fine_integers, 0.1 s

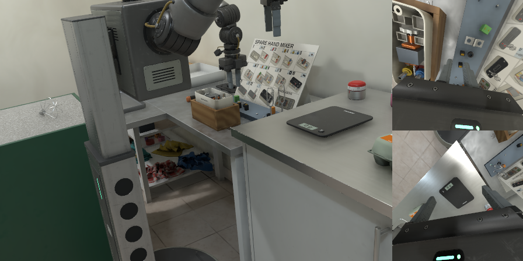R 381 -259 399, 0 0 -100, 46 89 0, 110. L 490 155 131, -1 0 -100, 100 1 -1, 26. Base. Camera -366 -1213 568, 40 84 -36, 88 -47 -12
38064,-25946,39930,7370,30510,-35,11000,49036,15474,13090,-22054,-22287,130,2650,0,0,0

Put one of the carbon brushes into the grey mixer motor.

38017,-25953,39950,7369,30511,-34,11000,50471,15614,9575,-22047,-22437,-7,2650,-4,0,0
